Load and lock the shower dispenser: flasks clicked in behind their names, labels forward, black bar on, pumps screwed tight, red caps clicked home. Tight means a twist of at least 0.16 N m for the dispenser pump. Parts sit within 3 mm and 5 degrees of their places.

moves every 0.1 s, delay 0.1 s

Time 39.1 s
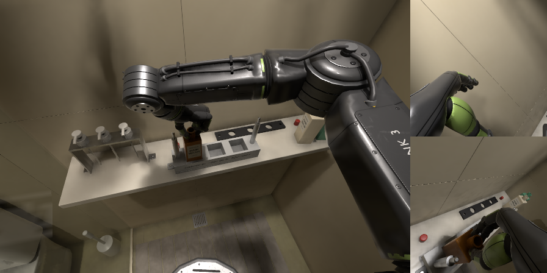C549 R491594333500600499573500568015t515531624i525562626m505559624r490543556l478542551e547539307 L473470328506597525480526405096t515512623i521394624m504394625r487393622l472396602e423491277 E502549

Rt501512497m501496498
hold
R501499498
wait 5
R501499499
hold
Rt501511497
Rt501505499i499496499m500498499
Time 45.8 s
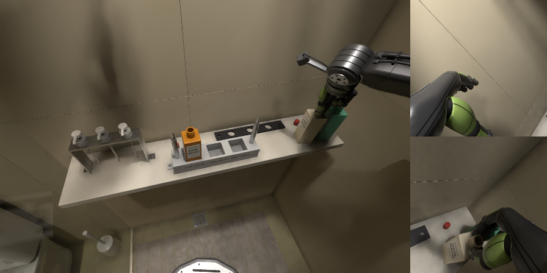C549 R591596360500600500571500571016t515532623i523564625m506562624r490540563l479539556e616537278 L473470327506597525480526405096t515512623i521394624m504394625r487393622l472396602e423491277 E502549

R496495498500498500500r500500497l500500498
R493489497500496500500r500501497l500500498e499492498
R487479496500493500500t501508498i499495499m500497499l500500498e499489497
R481469495500489500500t501509497i499494498m500496498r500501497l500501498e500487495
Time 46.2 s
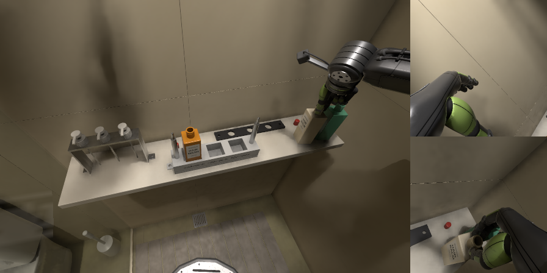C549 R590593359500600500568500573017t515531624i524564625m506562625r490540559l479540553e616536277 L473469327506597525480526405096t515512623i521394624m504394625r487393622l472396602e422491277 E502549

R478462494501487500500t501511497i499493498m500495498e500486494
R477461493500486500500r500501498l500501499e499485494
R477462493500486500500t501511497l500501499e497485496
R477463494500486500500i498493498r500501499
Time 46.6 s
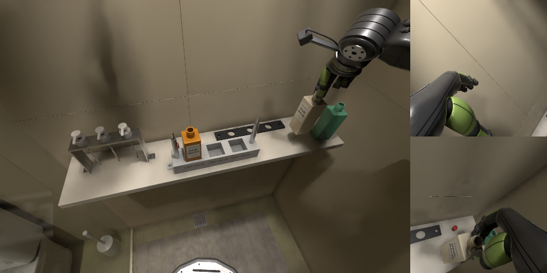C549 R581578357500600500552500585016t515531624i524563625m506562625r490541557l478541552e616531275 L473469327506597525480526405096t515512623i521394624m504394625r487393622l472396602e422491277 E502549

R477463494500486500500r499501499
R477463494500486501500
R475464493500484501500
R473467492500483500500
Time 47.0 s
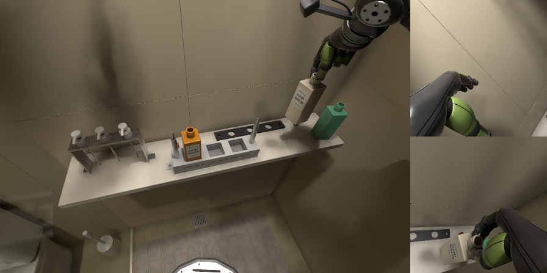C549 R571562354500600501533500594016t515531624i524563625m506562625r490542556l478541551e615525273 L473469327506597525480526405096t515512623i521394624m504394625r487393622l472396602e423491277 E502549

R469472491500481500500e493487501
R465478490500478500500e492489502
R460485489500475500500e492494505
R455491488500472500500e492498509
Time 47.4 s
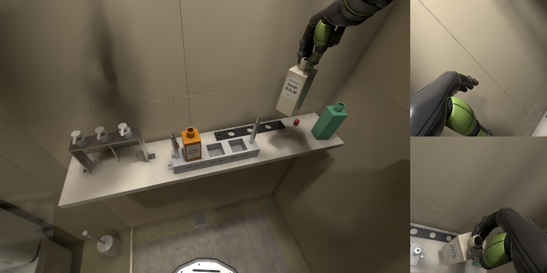C549 R558551351500600501503499600016t515531624i524563625m506562625r490542556l478541551e612521274 L473469327506597525480526405096t515512623i521394624m504394625r487393622l472396602e423491277 E502549

R451495488500469501500e491499511
R449499487500468501500
R451502487500469500500
R452504487500470500500
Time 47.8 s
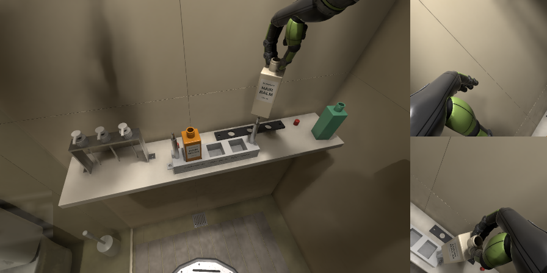C549 R537550346500600501459499591016t515531624i524563625m506562625r490542556l478541551e608521278 L473470328506597525480526405096t515512623i521394624m504394625r487393622l472396602e423491277 E502549

R457510488500473501500
R464518490500477501500
R472526492500482501500e492512513
R477532493500485501500e494513511
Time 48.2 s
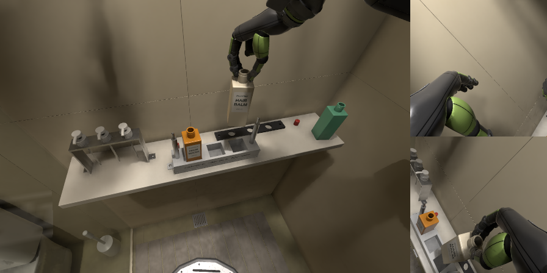C549 R521555341500600501428499569016t515531624i524563625m506562625r490542556l478541551e603524286 L473470327506597525480526405096t515512623i521394624m504394625r487393622l472396602e423491277 E502549

R481537493500488501500e495516511
R484539494500490500500e496517510
R485539495500491500500e495517510
R486534496501491500500e494517510
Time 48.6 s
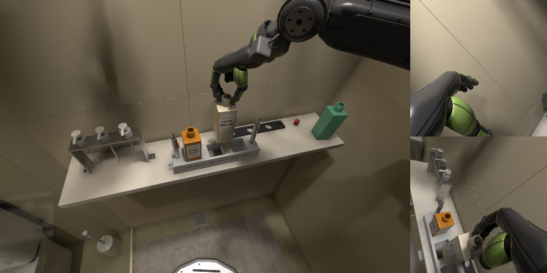C549 R513571339500600501417499556016t515531624i524563625m506562625r490542556l478541551e600531291 L473469327506597525480526405096t515512623i521394624m504394625r487393622l472396602e423491277 E502549

R490525496501493501500e496513507
R494516497500496501500
R497508498
R499504498
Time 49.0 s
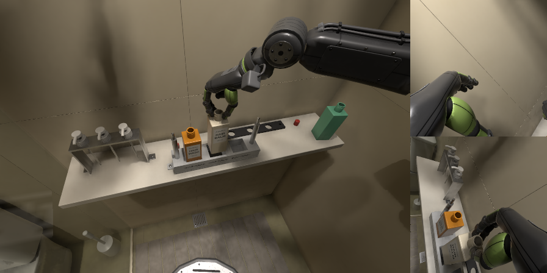C549 R509581339499600501412498548016t515531624i524563625m506562625r490542556l478541551e599537294 L473470327506597525480526405096t515512623i521394624m504394625r487393622l472396602e423491277 E502549

hold
hold
hold
Rt500511497m500495497r500501500
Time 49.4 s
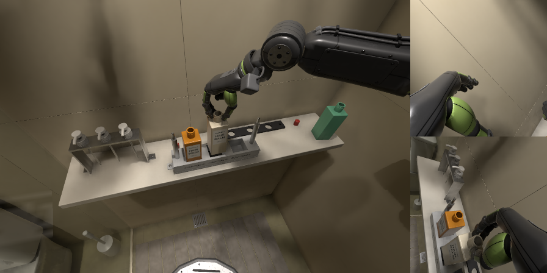C549 R509582338499600501412498548016t515531624i524563625m506562625r490542556l478541551e599538294 L473470327506597525480526405096t515512623i521394624m504394625r487393622l472396602e423491277 E502549

hold
R501499499
hold
hold
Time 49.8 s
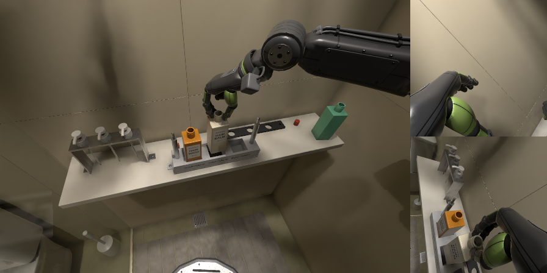C549 R509582339499600501413498548016t514531624i523563625m506561624r490543556l478541551e599538294 L473470327506597525480526405096t515512623i521394624m504394625r487393622l472396602e423491277 E502549

hold
R500500498
R500501498
R499502498500502500500
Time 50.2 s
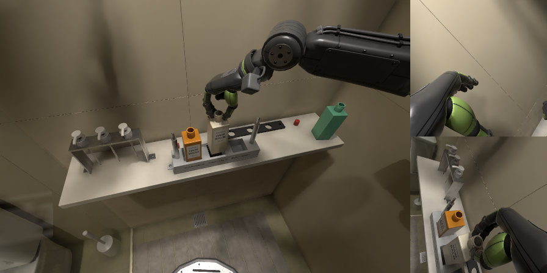C549 R509582338499600501412498548016t514531624i523563625m506561624r490543556l478541551e599538294 L473470327506597525480526405096t515512623i521394624m504394625r487393622l472396602e423491277 E502549

R499503497500503500500
R499504497
R500505498500501500500
R500505498500501500500
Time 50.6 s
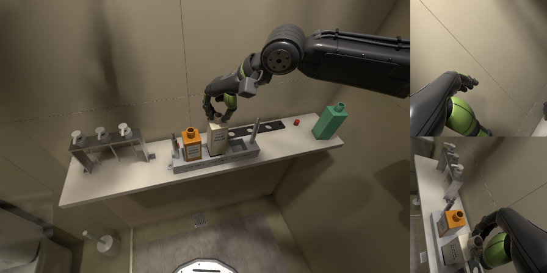C549 R509584338499600501414498551016t514531624i523563625m506561624r490543556l478541551e599538294 L473470327506597525480526405096t515512623i521394624m504394625r487393622l472396602e423491277 E502549

R500505498
R499504498t502511497m500495498
R499503499
hold
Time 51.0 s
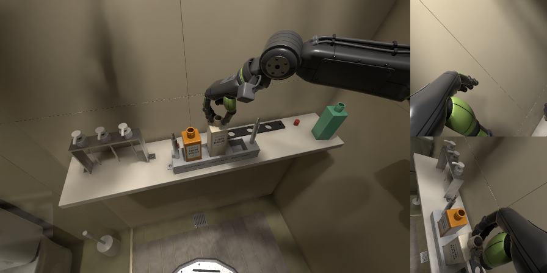C549 R509586338499600501414498552016t514531624i523563625m506561624r490543556l478541551e599539294 L473470327506597525480526405096t515512623i521394624m504394625r487393622l472396602e423491277 E502549

hold
hold
R500502499
R501505499
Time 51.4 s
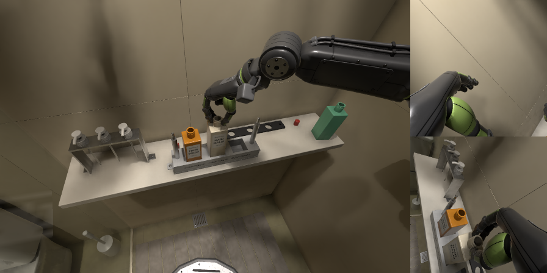C549 R509586338499600501414498551016t515531624i523563625m506561624r490543556l478541551e599539294 L473470327506597525480526405096t515512623i521394624m504394625r487393622l472396602e423491277 E502549

R501510500
R500514500
R500516501
R500515501
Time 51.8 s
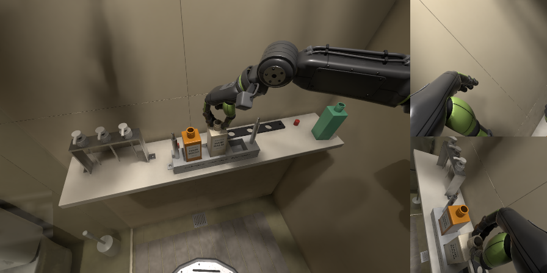C549 R509591338499600501414499551016t515531624i523563625m506561624r490543556l478541551e599541294 L473470327506597525480526405096t515512623i521394624m504394625r487393622l472396602e423491277 E502549

R500512500e499502501
R500509499e500500500
R501511498
R501513498500500499500
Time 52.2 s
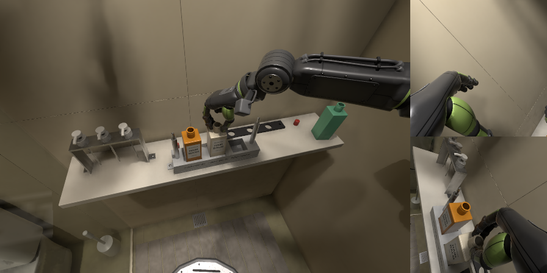C549 R509594339498600502414497552015t515531624i523563625m506561623r490543556l478541551e599542295 L473469327506597525480526405096t515512623i521394624m504394625r487393622l472396602e423491277 E502549

R501513499
R501513498
Rt502512497m500497500
R501512498
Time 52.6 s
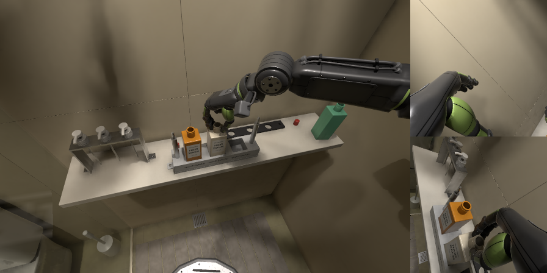C549 R509595340498600502414497552015t514531624i523562625m506560623r490543556l478541551e599543296 L473470328506597525480526405096t515512623i521394624m504394625r487393622l472396602e423491278 E502549

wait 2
R501508498
R501504498
R501500498
R501497498
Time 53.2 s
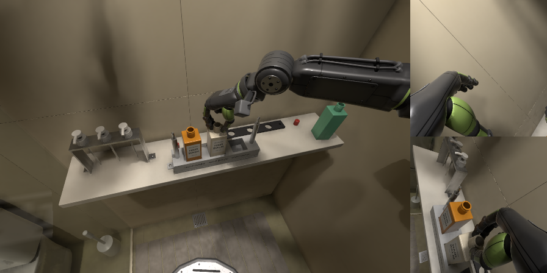C549 R509594339499600502414498552016t515531624i523562625m506561624r490543556l478541551e599543295 L473470328506597525480526405096t515512623i521394624m504394625r487393622l472396602e423491277 E502549

R500497498
hold
hold
hold
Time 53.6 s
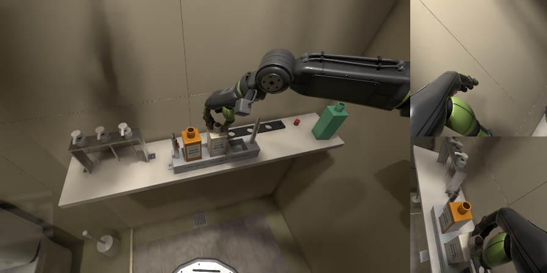C549 R509594339499600501414499551016t515531624i524563625m506561625r490543556l478541551e599542294 L473469327506597525480526405096t515512623i521394624m504394625r487393622l472396602e423491277 E502549

R500498499
R500497499t501511497m500495498
hold
hold
R500499498
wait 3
Rt501510497i499494498
Rt500504499i500498499m500498499
R500498499t500499500i500501500m500501500
Rt500497500i500503500m500503500
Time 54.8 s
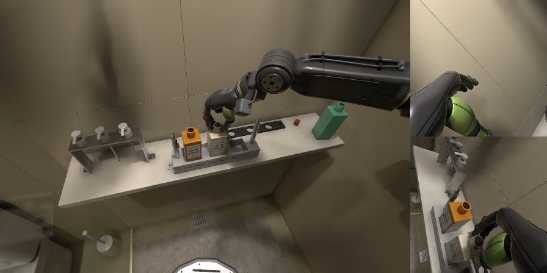C549 R509594339499600501414498552016t515531624i524563625m507562625r490543556l478541551e599542294 L473469327506597525480526405096t515512623i521394624m504394625r487393622l472396602e423491277 E502549

Rt500495500i500505500m500505500
Rt500490500i500509500m500510500r500498503l500500502
Rt500492500i500507500r500497504l500499503
Ri500504500r500498507l501498506
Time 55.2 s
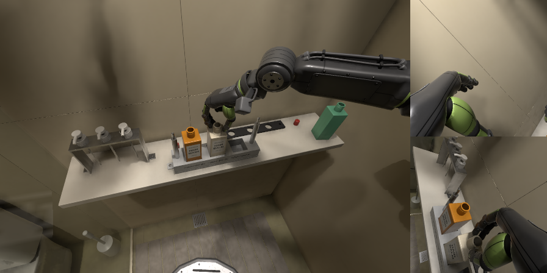C549 R509593339499600501414498552028t515525624i524569625m507568625r490543557l478541551e599542295 L473469327506597525480526405096t515512623i521394624m504394625r487393622l472396602e423491277 E502549

hold
Rr500500504l500500503
R500502498l500500502
Rr500500502l500500502
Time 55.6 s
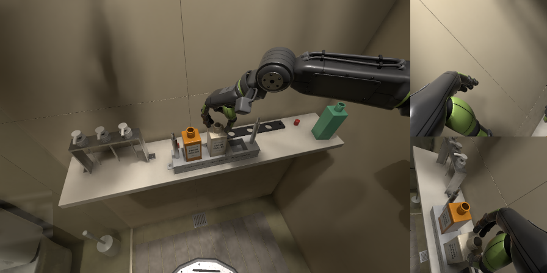C549 R509593339499600501414498552038t514520624i524573625m507573625r490540564l479539557e599542295 L473470327506597525480526405096t515512623i521394624m504394625r487393622l472396602e423491277 E502549

Rr500500502
hold
Rl501500501
hold
R503499499500502500500
R509497501500506500500
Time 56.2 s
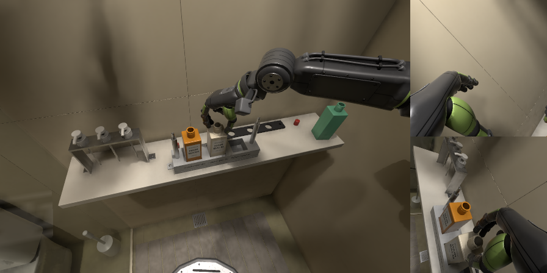C549 R509593339499600501414498551038t514520624i524573625m507573625r490540566l479539560e599542295 L473470327506597525480526405096t515512623i521394624m504394625r487393622l472396602e423491277 E502549

R520494504500513500500
R532491506500520500500
R541488508500525500500
R544486509500528500500e519488480
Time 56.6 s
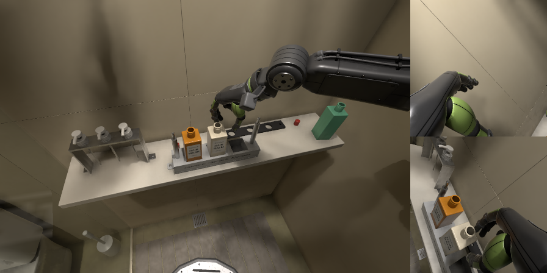C549 R517591341499600501425499566038t514520624i524574626m507573625r490540566l479539560e604540290 L473470327506597525480526405096t515512623i521394624m504394625r487393622l472396602e423491277 E502549

R546487511500530500500e517487480
R547488511500531499500
R550490512500532499500
R552493512500534499500
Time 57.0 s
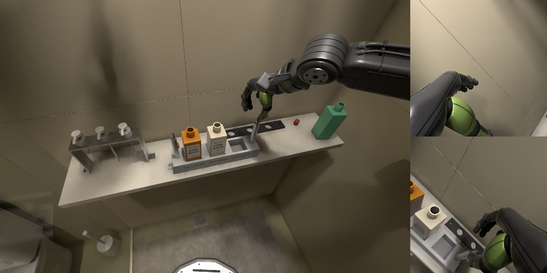C549 R537585346499600501460498592038t514520624i524573625m507573625r490540566l479539560e612536282 L473469327506597525480526405096t515512623i521394624m504394625r487393622l472396602e423491277 E502549

R555496512499536500500m500501500
R557498513500537500500e506496491
R559500514500538499500e503495494
R559500515500539499500e500497499
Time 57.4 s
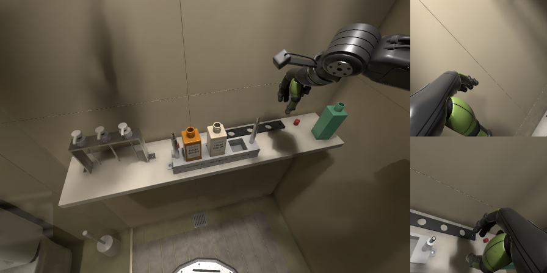C549 R561583352499600501512499599038t514520624i524573625m507574625r490540566l479539560e617536276 L473470328506597525480526405096t515512623i521394624m504394625r487393622l472396602e423491277 E502549

R560500515499540499500e497498503
R559500514499539499500e494498507
R560501514500539499500e492499510
R560501515500539499500e488500515
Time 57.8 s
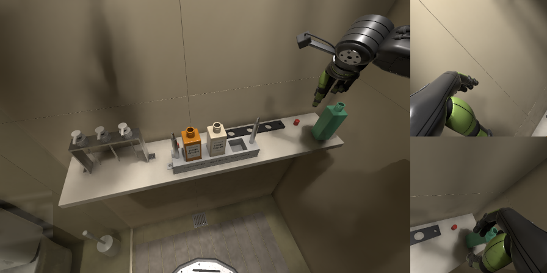C549 R586582358499600500564500576038t514520624i524573625m507574625r490540566l479539560e616535276 L473469328506597525480526405096t515512623i521394624m504394625r487393622l472396602e423491277 E502549

R551505512500534499500e487502517
R536512508500525499500e488504516
R520514505500515499500
R506509502
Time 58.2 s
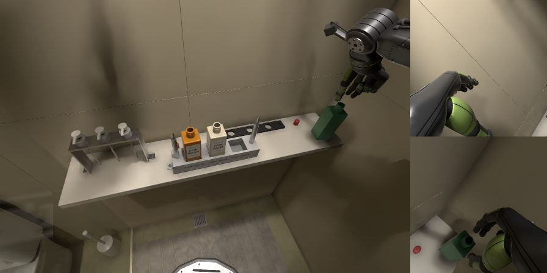C549 R608585364499600500593501537038t514520624i524573625m507574625r490540566l479539560e612536281 L473469327505597525480526405096t515512623i521394624m504394625r487393622l472396602e422491277 E502549

R500503499
hold
hold
hold
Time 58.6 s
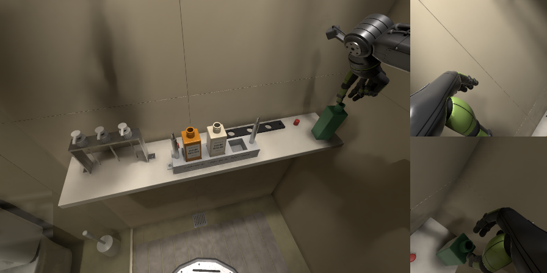C549 R610587364499600500595500532038t514520624i524573625m507574625r490540566l479539560e612537282 L473469327506597525480526405096t515512623i521394624m504394625r487393622l472396602e423491277 E502549

hold
hold
hold
R498500499
R497499499
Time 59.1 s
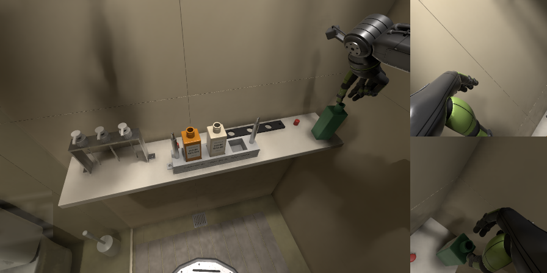C549 R610587364499600500595500532038t514520624i524573625m507574625r490540566l479539560e611537283 L473469327506597525480526405096t515512623i521394624m504394625r487393622l472396602e423491277 E502549

hold
hold
hold
R499506499
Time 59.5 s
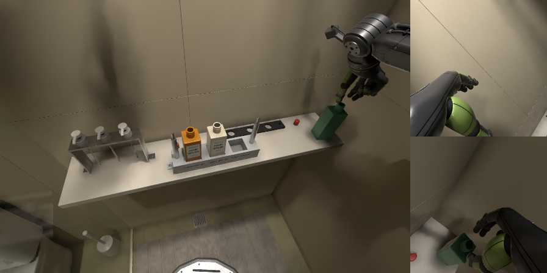C549 R610587364499600500595500532038t514520624i524573625m507574625r490540566l479539560e611537283 L473469327506597525480526405096t515512623i521394624m504394625r487393622l472396602e423491277 E502549

R499512499
R499517498
R499518498t501506500i500494500m500495500
R500515499t501512500i500488500m500489500
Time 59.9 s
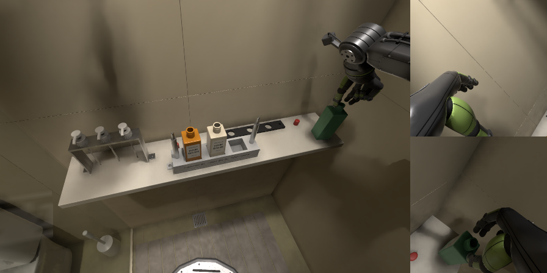C549 R610592364499600500595500532038t514520624i524573625m507574625r490540566l479539560e612539283 L473469327506597525480526405096t515512623i521394624m504394625r487393622l472396602e423491277 E502549

R500510499i500488500m500489500
R499505499t500510500i500494500m500489500
Rt500498500i500499500m500495500
Rt500500499i499498500m499500500
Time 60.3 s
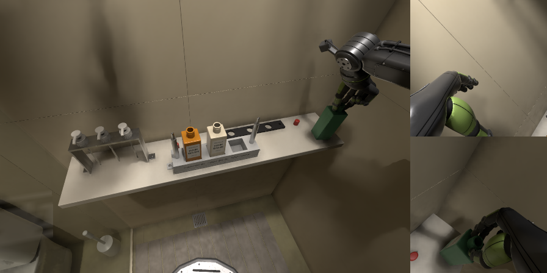C549 R610595365499600501595500532017t515530625i524563626m507562626r490540566l479539560e612541283 L473469327506597525480526405096t515512623i521394624m504394625r487393622l472396602e423491277 E502549

Rt500505498i499495498m499499498r500500499l500500499
Rt501511497i499493498m500497498r500500497l500500497
Rt501511497m500496498
R498499498t501508498i499495499m500497499r500500497l501500497
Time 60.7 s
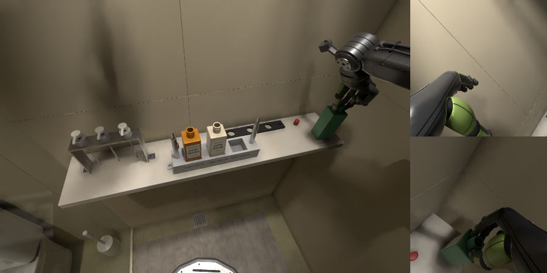C549 R610596365499600500595500532016t515530624i524562625m506562624r490540564l479539558e612541283 L473469327506597525480526405096t515512623i521394624m504394625r487393622l472396602e423491277 E502549

R496495498500497500500r500500497l501501498
R492488497500492500500i499494498l501501498
R486476496500484500500t500508498r500500497l500500498
R480466494500478500500t501510498i499493498m500496499l500500498
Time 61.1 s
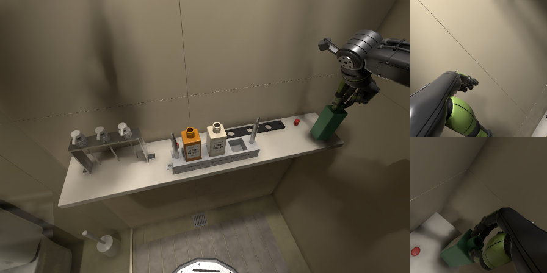C549 R608593364499600500592501540016t515530624i524562626m506562625r490540561l479540555e613540282 L473469327505597525480526405096t515512623i521394624m504394625r487393622l472396602e422491277 E502549

R477460493500475500500t501511497r500501497l500500498e508484485
R476459493501474500500t502512497i499493498m500495498r500501497l500501498e507484485
R476459493501473500500t501513497i499492498m500494498l500501498e506486486
R476461493500473500500r500501498
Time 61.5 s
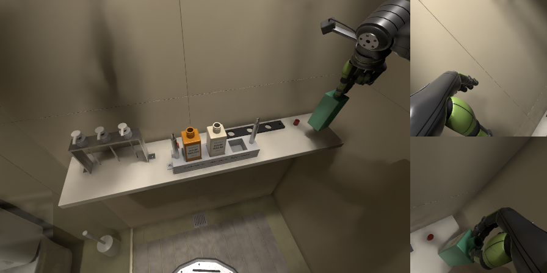C549 R599576361500600501570499571016t515531624i524562626m506562625r490541558l479541552e617534276 L473469327506597525480526405096t515512623i521394624m504394625r487393622l472396602e422491277 E502549

R476461494500473500500l500501499
R476462494500473500500
R475465493500472500500t502512496r500501499
R474470492500471500500
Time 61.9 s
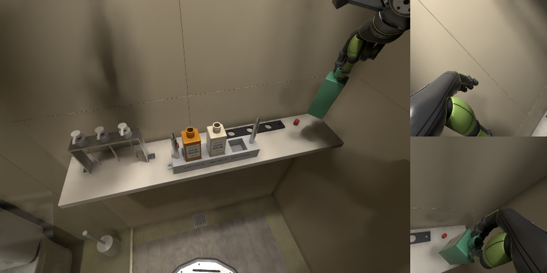C549 R589560359500600501537499593016t515531624i525561626m507562625r490542556l478542551e618531271 L473469327505597525480526405096t515512623i521394624m504394625r487393622l472396602e422491277 E502549

R473476492500470500500e499494498
R472480493500469501500e498495500
R471486492500468501500e498500503
R471492492500467500500e497502506
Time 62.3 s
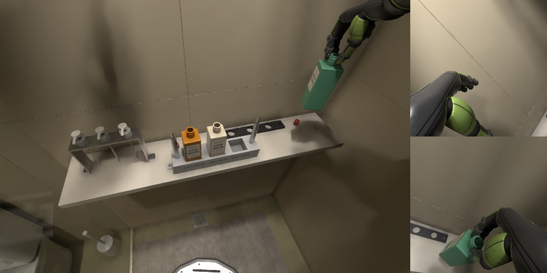C549 R577550356500600501492499600016t515531624i525561626m507561625r490542556l478542551e618529270 L473469327506597525480526405096t515512623i521394624m504394625r487393622l472396602e422491277 E502549

R470497492500466500500e495502509
R469498492500466500500
R468500491500466500500
R469500491500466500500
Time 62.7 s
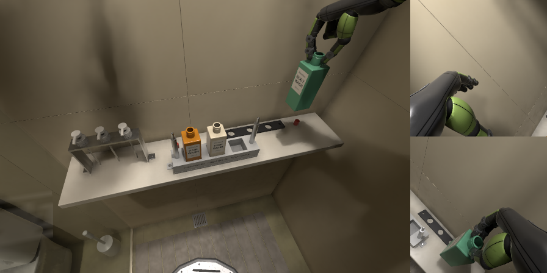C549 R565549353500600502445499584016t515531624i525561626m507561625r490542556l478542551e617530273 L473469328506597525480526405096t515512623i521394624m504394625r487393622l472396602e422491277 E502549

R469500491500465500500
R469499491500465500500
R469500492500466500500e479499522
R469500492500465500500e475499524
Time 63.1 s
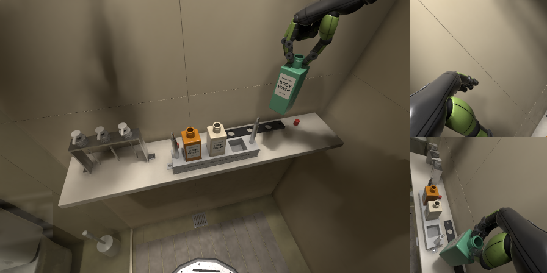C549 R552549350499600502411499546016t515531624i525561626m507561625r490542556l478542551e611532281 L473469327505597525480526405096t515512623i521394624m504394625r487393622l472396602e423491277 E502549

R469500491500465500500e471498526
R469500491500466500500e468499526
R469500491500466500500e464498526
R469501491500466500500t503512497i498491497r499501500e462498523
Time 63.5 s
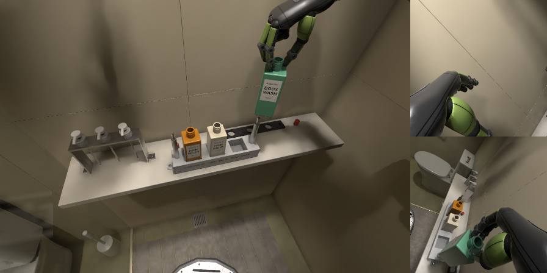C549 R539549347499600502400499496016t515531624i525561626m507561625r490542556l478542551e600532291 L473469327505597525480526405096t515512623i521394624m504394625r487393622l472396602e423491277 E502549

R472505491500470500500
R477512492500475499500
R484521494500481499500
R490529496500488500500
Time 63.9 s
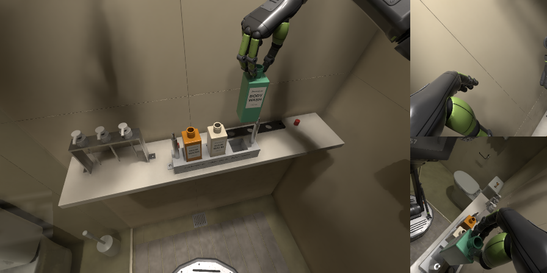C549 R528553344499600501411500455016t516530624i524561626m507561625r490543556l478542551e587533299 L473469327506597525480526405096t515512623i521394624m504394625r487393622l472396602e423491277 E502549

R496537497500494500500
R499542498e507519501
R500544499500500500500e507519501
R500540498e507518499
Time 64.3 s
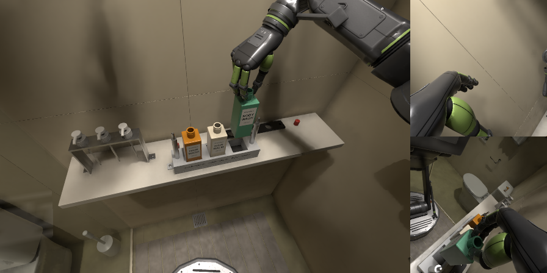C549 R526569343499600501414500448016t516530624i524561626m507561625r489543556l478542551e587541301 L473470327506597525480526405096t515512623i521394624m504394625r487393622l472396602e423491277 E502549

R500531498e504514500
R500519499e501509500
R500508499e499503501
R500504498e498501502
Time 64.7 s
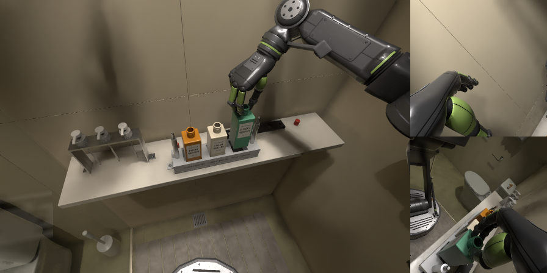C549 R526580343499600501414500448016t516530624i524561626m507561625r489543556l478542551e589547301 L473469327506597525480526405096t515512623i521394624m504394625r487393622l472396602e423491276 E502549

Re499500501
hold
Rt501513496i498492497
hold
